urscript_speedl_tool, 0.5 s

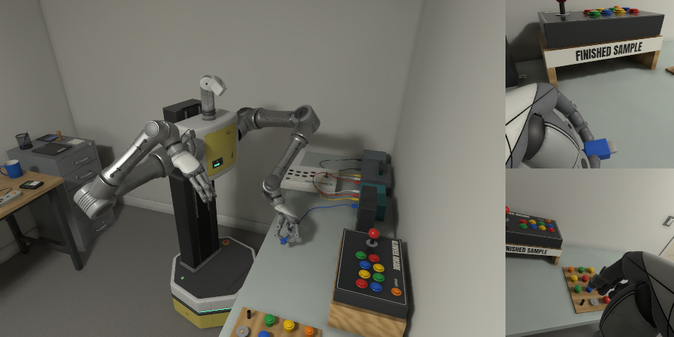R -176 571 933, 25 97 3, 55 -11 -83, 104, tips 9 -10 133, 25 112 135, 7 113 135, -11 113 131. L 120 857 996, -21 84 -50, -92 0 39, 5, tips 17 -36 122, 20 -66 123, 7 -49 67, -11 -47 60. Base. Camera 904, -1 47 88, 100 1 0

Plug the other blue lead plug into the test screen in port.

speedl(in_tool([0.000, 0.000, 0.000, 0.00, 0.00, 0.00]), a=5) # right
rq_move(0) # right
set_thumb([0.000, 0.000, 0.000]) # right
set_index([0.000, 0.000, 0.000]) # right
set_middle([0.000, 0.000, 0.000]) # right
set_ring([0.000, 0.000, 0.000]) # right
speedl(in_tool([-0.097, -0.090, -0.067, 0.39, 0.00, -0.61]), a=5) # left
rq_move(255) # left
set_thumb([0.002, -0.013, -0.008]) # left
set_index([0.003, 0.010, -0.010]) # left
set_middle([0.000, 0.000, 0.000]) # left
set_ring([0.000, 0.000, 0.000]) # left
set_base([0.000, 0.000, 0.000])
